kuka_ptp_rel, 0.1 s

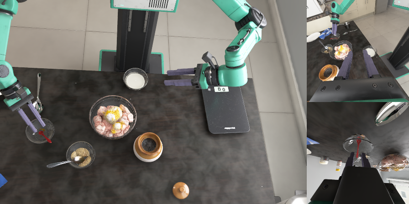R joints 70 75 -98 68 -34 43 -82, 545 -359 72, 51 45 -73, -67 74 -1, 22. L joints 37 56 -27 110 124 -83 114, 407 89 208, -20 -85 -49, -96 28 -10, 34. Torso joints 696. Camera 997 -97 1170, -45 12 -88, 2 99 12

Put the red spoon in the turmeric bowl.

R: PTP_REL {A1 1.95, A2 1.93, A3 0.78, A4 1.35, A5 -2.34, A6 2.08, A7 2.30}
